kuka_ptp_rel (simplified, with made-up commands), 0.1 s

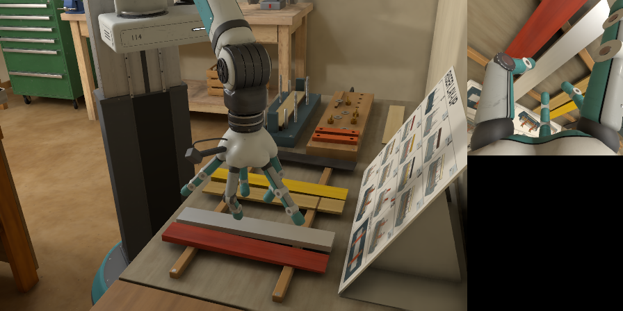R joints 1 64 64 0 52 -128, 736 -16 46, -1 0 -100, -59 81 0, 64, tips 0 -40 147, 112 -37 130, 23 33 147, -23 32 147, -113 -36 129. Torso joints 815. Camera 1382 -328 491, -82 37 -44, 43 90 -5

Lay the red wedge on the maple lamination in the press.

PTP_REL {A1 0.69, A2 3.11, A3 -5.59, A4 -0.16, A5 2.52, A6 -2.75}
